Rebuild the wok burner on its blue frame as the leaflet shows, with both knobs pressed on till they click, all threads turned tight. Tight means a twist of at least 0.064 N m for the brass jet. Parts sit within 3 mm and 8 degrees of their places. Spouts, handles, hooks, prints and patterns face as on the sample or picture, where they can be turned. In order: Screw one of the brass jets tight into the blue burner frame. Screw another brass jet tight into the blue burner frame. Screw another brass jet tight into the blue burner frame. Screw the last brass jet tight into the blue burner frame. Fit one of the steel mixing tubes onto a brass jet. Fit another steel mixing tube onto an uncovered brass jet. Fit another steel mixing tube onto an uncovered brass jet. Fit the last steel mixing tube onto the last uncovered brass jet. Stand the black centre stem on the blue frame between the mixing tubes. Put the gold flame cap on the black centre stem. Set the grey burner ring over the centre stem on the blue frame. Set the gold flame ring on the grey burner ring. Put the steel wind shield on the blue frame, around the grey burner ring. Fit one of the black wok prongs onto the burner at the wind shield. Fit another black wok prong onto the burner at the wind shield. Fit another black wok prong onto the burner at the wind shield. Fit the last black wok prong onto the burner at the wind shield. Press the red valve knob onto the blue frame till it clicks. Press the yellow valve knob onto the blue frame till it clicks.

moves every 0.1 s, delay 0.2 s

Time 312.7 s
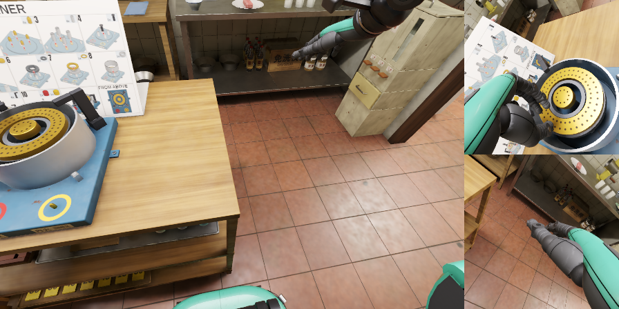C551 R553559360499600500482500598026t568588587i531626612m506634618r480626613l455607598e616521274 L377560319500600501442501419018t515470624i524436625m507436625r490459566l478461559e374539223 E490542

B489532487
B487537485
B485542483
B484546481
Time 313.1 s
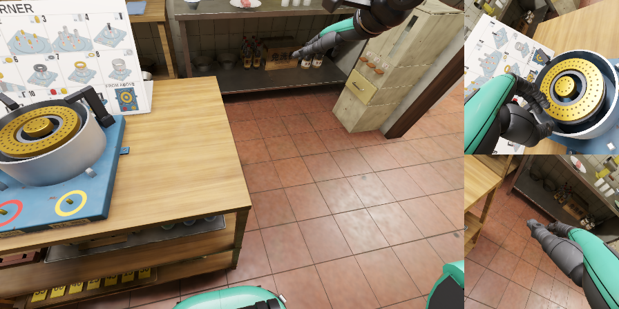C551 R553559360500600500482500598026t568588587i531626612m506634618r480626613l455607598e617521276 L377560319500600501442501419018t515470624i524436625m507436625r490459566l478461560e376539223 E490542

B483550480
B483552479
B482554478
B481555477
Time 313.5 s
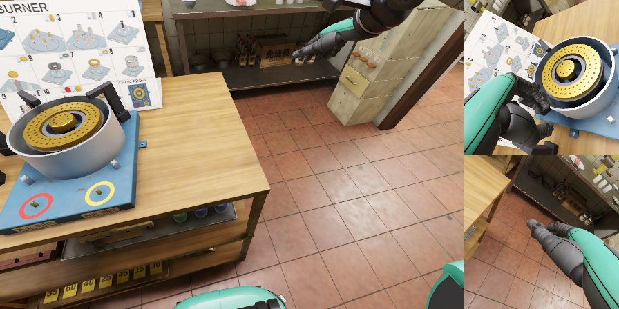C551 R553559360500600500482500598026t568588587i531626612m506634618r480626613l455607598e618521276 L377560319500600501442501419018t515470624i524436625m507436625r490459566l478461560e377539224 E490542

B481556477
B482555477
B482553478
B483550480
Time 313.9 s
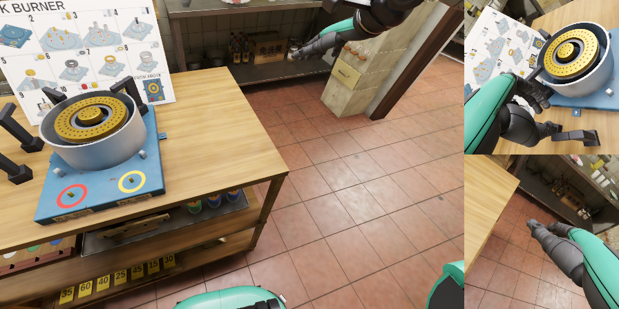C551 R553559360500600500482500598026t568588587i531626612m506634618r480626613l455607598e618521277 L377560319500600501442501419018t515470624i524436625m507436625r490459566l478461560e377539224 E490542

B484547481
B486543482
B487538484
B488533487
